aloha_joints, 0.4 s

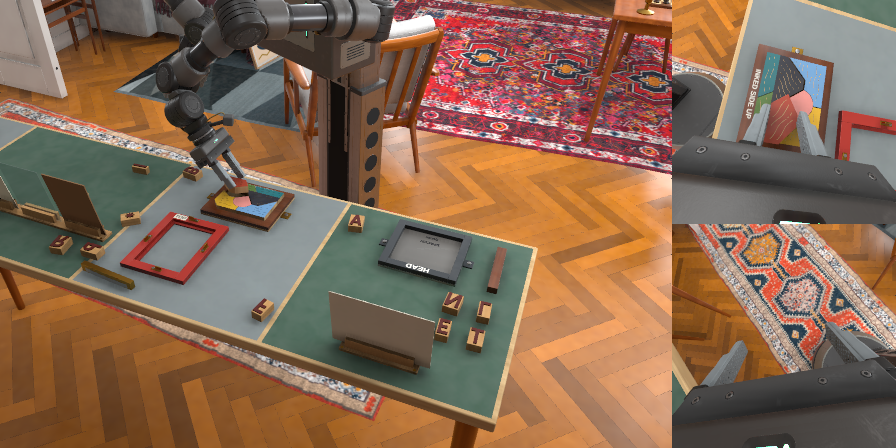R joints 111 2 -132 134 -75 11 125, 350 -261 90, -4 -57 -82, -100 8 0, 110. L joints 105 -6 -143 81 -77 32 95, 512 222 69, -23 54 -81, 92 40 0, 38. Torso joints 725. Base. Camera 1229 1342 959, -54 -57 -62, -73 69 0
[1.836, -0.103, -2.496, 1.405, -1.340, 0.560, 1.661, 0.35, 1.935, 0.030, -2.296, 2.340, -1.301, 0.186, 2.176, 1.00, 0.725, 0.000, 0.000, 0.000]

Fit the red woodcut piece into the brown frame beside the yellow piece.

[1.829, -0.105, -2.495, 1.395, -1.339, 0.558, 1.663, 0.29, 1.936, 0.030, -2.296, 2.340, -1.301, 0.186, 2.176, 1.00, 0.725, 0.000, 0.000, 0.000]
